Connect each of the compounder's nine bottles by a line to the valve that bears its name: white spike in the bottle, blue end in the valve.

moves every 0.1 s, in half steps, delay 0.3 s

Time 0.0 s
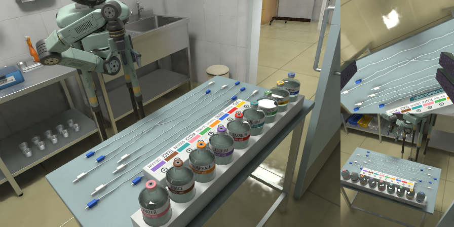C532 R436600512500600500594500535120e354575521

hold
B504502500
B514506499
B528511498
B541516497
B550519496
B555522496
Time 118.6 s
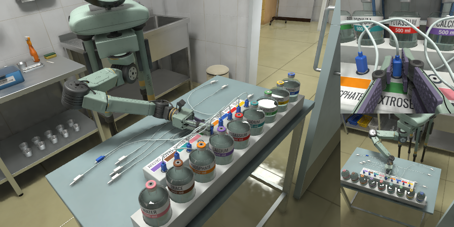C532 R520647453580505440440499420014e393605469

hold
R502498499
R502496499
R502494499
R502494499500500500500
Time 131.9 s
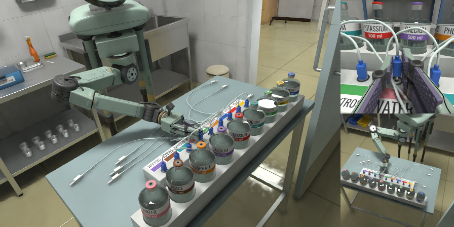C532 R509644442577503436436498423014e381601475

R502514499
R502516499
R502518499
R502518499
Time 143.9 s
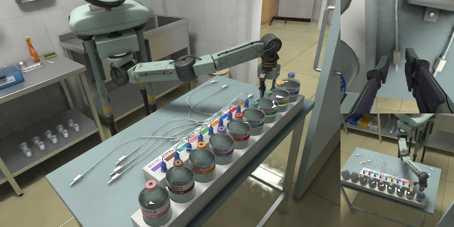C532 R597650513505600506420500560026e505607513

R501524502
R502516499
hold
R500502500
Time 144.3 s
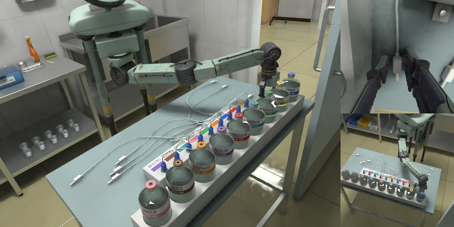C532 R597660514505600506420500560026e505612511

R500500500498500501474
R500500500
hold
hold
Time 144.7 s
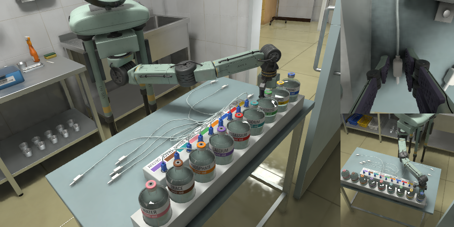C532 R597661514505600506420500560026e505613511

hold
hold
hold
hold
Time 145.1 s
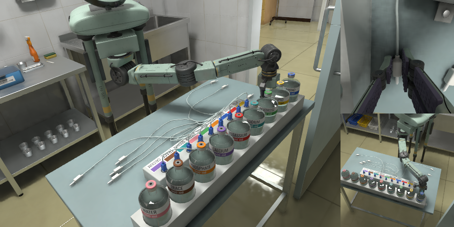C532 R597661514504600506420500560014e505613511

hold
hold
R494476502494494499500
R486448501488486497500
R470422500481480495500
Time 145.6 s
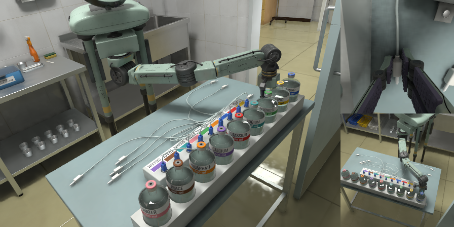C532 R597661514504600506420500560014e505613511

R455410497476476496500e462448451
R443404488474474495500e454440447
R437408480472474496500e448442449
R435418472472476496500e445448452
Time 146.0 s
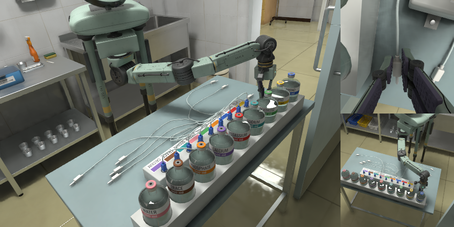C532 R593649514508600496414509551014e502608507

R432422464472478496500e439446454
R429426454469478496500
R430430445468480497500
R431436437466480496500
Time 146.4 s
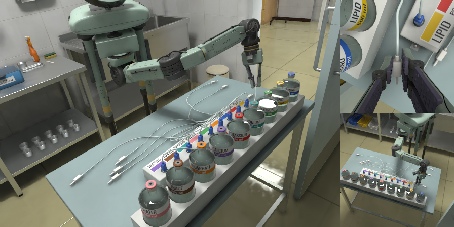C532 R580630509514596477407521531014e491596495

R432440431466482496500e417456461
R433446426465484497500e412458464
R435450422466484498500e410466468
R436458418466486498500e408476470
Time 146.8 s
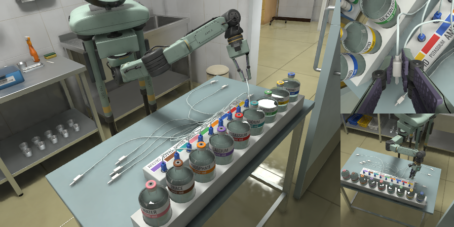C532 R565616498523588457405530510014e475587485

R440464415466486498500e413498466
R443468410465486497500e416516464
R445472406463488498500e413516469
R447476402463490498500e414524470
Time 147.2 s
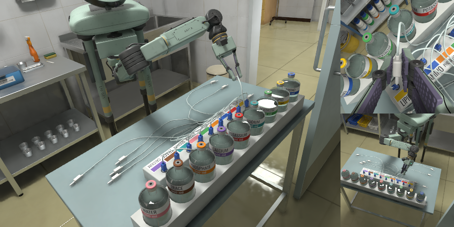C532 R551606481531574440406533491014e456579478

R450480402464490500500e417536471
R452486398463488501500e412534477
R455490396463490501500e409524487
R458494396463490501500e412520494
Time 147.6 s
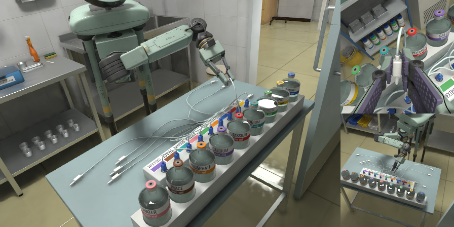C532 R540600461538555426408530475014e438583471

R463500397461490502500
R469508398461490502500
R473512402462490504500
R479516417468490504500
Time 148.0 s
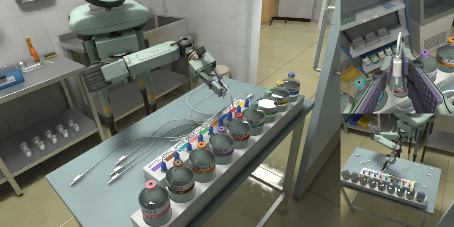C532 R531599439544535417410520461014e419589467

R486518433474492505500
R495520454480494503500
R498520474487494503500
R499512488494496502500
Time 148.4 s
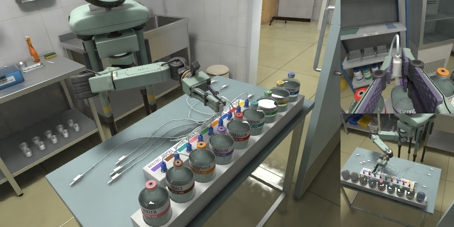C532 R525602418550513414413504451014e405597467

hold
R500500500500500500500
hold
R500502500
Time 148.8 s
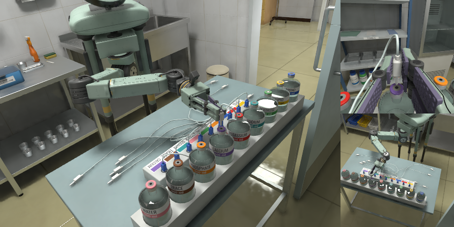C532 R525604414552508415415500448014e403600467

R502506499497500500500
R503510500496500501500
R503510500493500500500
R501510502
R500512500
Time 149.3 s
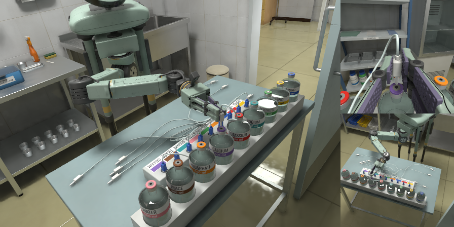C532 R525605414552507415415499448014e403600466

R500512500
R500510500
R500512500
R502512499
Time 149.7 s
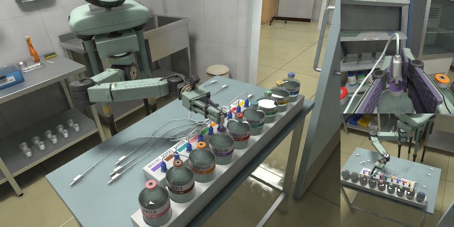C532 R525607414552505415415498448014e403602466

R502512499
R502514499
R502514499
R502514499
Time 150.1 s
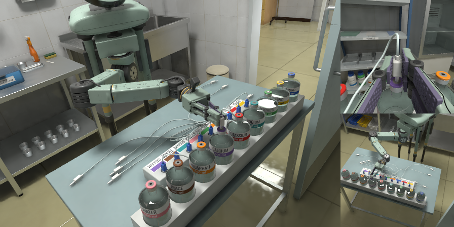C532 R525609414552505415415498448014e403604466

R502516499
R502520499
R502520499
R502518499
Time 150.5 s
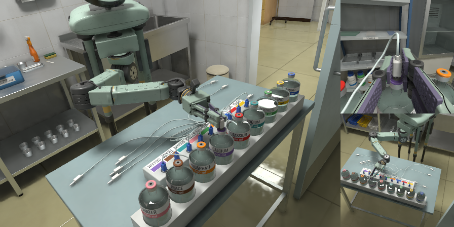C532 R525611414552504415415497448014e403605465

R502522499
R502526499504500502500
R502530499
R502536499
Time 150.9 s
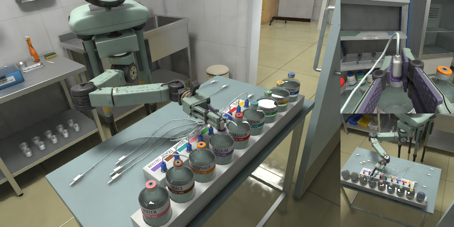C532 R525612414552503415415498448014e403607465

R503504498501500502500
R503504498505500504500
hold
hold
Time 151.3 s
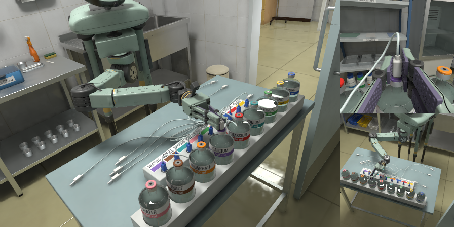C532 R525612415552501414414498448014e403608465

hold
hold
R502500499504500502500
R502498499
hold
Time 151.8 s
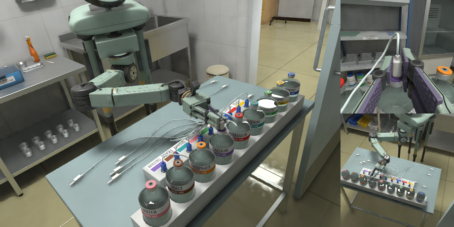C532 R525612414552503414414497448014e403607465

R500498500
hold
hold
R500498500500500500512
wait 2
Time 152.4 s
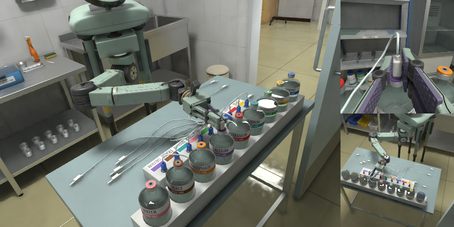C532 R526612414552505415414498448014e404606465

hold
R496500508
R489500519
R484500528506502501500
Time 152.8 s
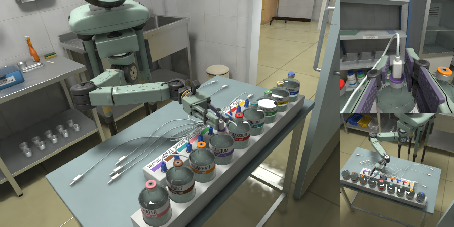C532 R526612414552505414414498448026e404606465

R484498535513504500500
R487496548522506499500
R490498566529506498500
R493502579534508499500
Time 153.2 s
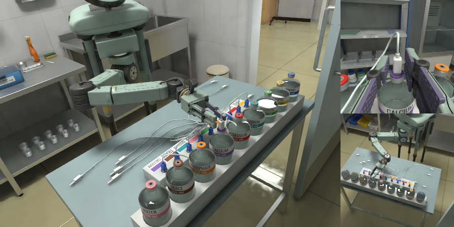C532 R524612418551506414414498449026e402605466

R496504586537508499500
R500506588537508499500
R502508587537510499500
R504512590537510499500e549484495
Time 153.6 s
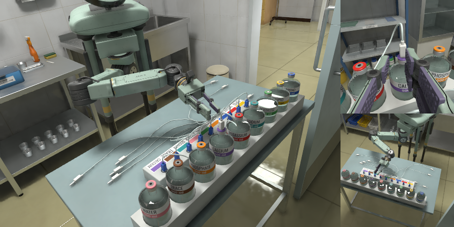C532 R521612431548522415412509453026e403601466

R507514591537510499500
R508516592536512498500
R510518591534512499500e560476502
R512520594536514498500e557460509
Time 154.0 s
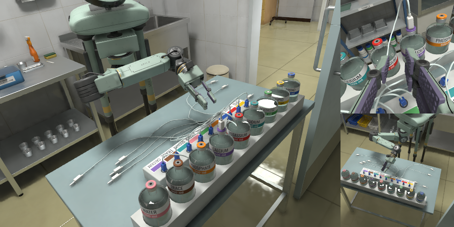C532 R521613449543544421410521463026e411598465

R513520596536516498500e567472509
R516522599536518498500e569474510
R516524596533518497500e562468515
R516524596532520498500e567478514
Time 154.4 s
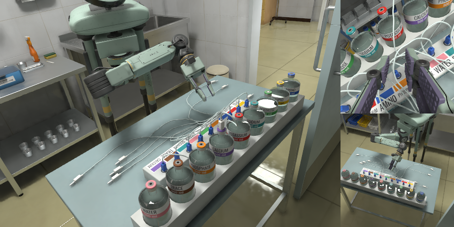C532 R523617469537562431407530477026e423593466

R516526599532520498500e574494514
R518528602530522497500
R519528599530524497500e570488522
R518530602529524498500e563472530
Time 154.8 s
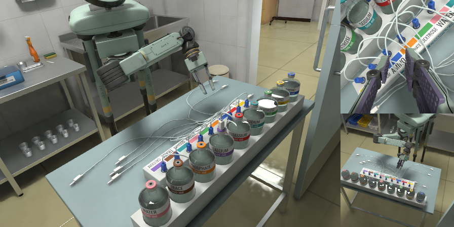C532 R525622489530577443406535498026e437588468

R518530602529526498500e564480531
R517528601526526498500e569500530
R518528602526528498500e572508531
R518528602524528499500e571510533
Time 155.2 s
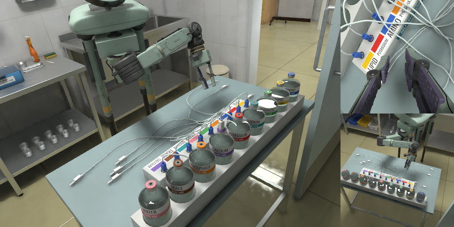C532 R529628511523587457409535521026e452585473

R517528601524528499500e568512536
R515528602523528500500e565512538
R515528605524530502500e565512541
R514526603523530500500e559514540
